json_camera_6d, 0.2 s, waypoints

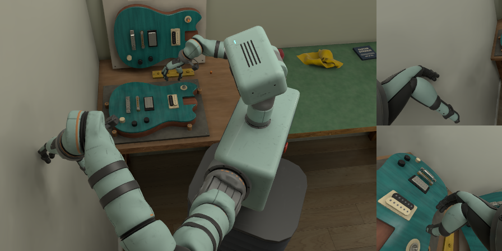R -69 -212 1628, -3 64 76, -100 -3 -1, 42, tips 12 12 104, 18 66 105, 4 67 106. L -269 87 810, -2 64 77, 92 31 -24, 81, tips 13 10 103, 18 -89 104, 4 -90 105. Base. Camera 1223, 2 -65 -76
{"right": {"position": [-0.069, -0.212, 1.628], "rotation": [-0.020, 0.764, -0.644, -0.999, -0.034, -0.010], "gripper": 0.042, "thumb": [0.012, 0.012, 0.104], "index": [0.018, 0.066, 0.105], "middle": [0.004, 0.067, 0.106]}, "left": {"position": [-0.269, 0.087, 0.810], "rotation": [0.387, -0.701, 0.599, 0.922, 0.306, -0.238], "gripper": 0.081, "thumb": [0.013, 0.010, 0.103], "index": [0.018, -0.089, 0.104], "middle": [0.004, -0.090, 0.105]}, "base": [0.000, 0.000, 0.000]}

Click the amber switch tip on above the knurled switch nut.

{"right": {"position": [-0.029, -0.237, 1.651], "rotation": [-0.063, 0.762, -0.644, -0.998, -0.059, 0.028], "gripper": 0.042, "thumb": [0.013, 0.012, 0.104], "index": [0.018, 0.066, 0.105], "middle": [0.004, 0.067, 0.105]}, "left": {"position": [-0.270, 0.087, 0.810], "rotation": [0.387, -0.702, 0.598, 0.922, 0.305, -0.238], "gripper": 0.081, "thumb": [0.013, 0.010, 0.103], "index": [0.018, -0.089, 0.104], "middle": [0.003, -0.090, 0.105]}, "base": [0.000, 0.000, 0.000]}
